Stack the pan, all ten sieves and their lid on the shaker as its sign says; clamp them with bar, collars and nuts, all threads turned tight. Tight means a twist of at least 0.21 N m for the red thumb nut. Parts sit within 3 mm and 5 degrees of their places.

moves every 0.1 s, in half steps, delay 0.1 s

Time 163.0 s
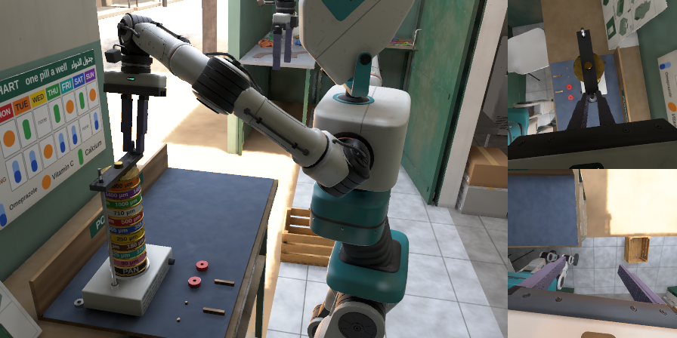C525 R524578639500600500532500595128e591545633 L433596481495596473401500517019e486547445

L502500500500500500511
hold
hold
hold
L500496500
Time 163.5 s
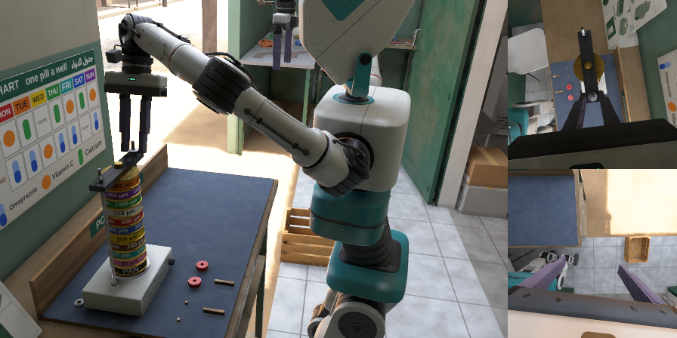C525 R524578639500600500532500595128e591545633 L433597481495596473401500517030e486547445

L498472500502500498500
L499448494506500499500e513482508
L499444467512500498500
L498452437514500498500
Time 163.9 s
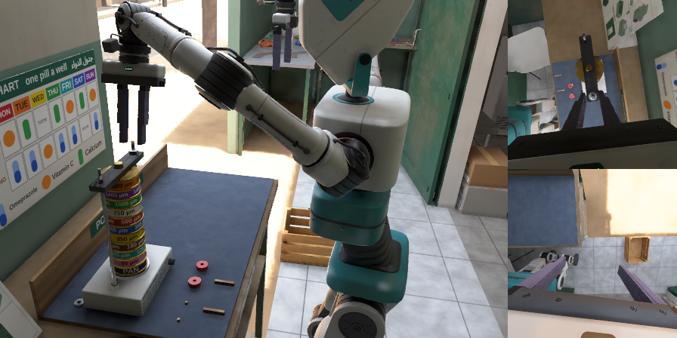C525 R524578639500600500532500595128e591545633 L433589480496597476401500517030e487545446

L496474414515500496500
L494492402515500496500
L495498398514500498500e519516424
L497498398514500498500e521516433
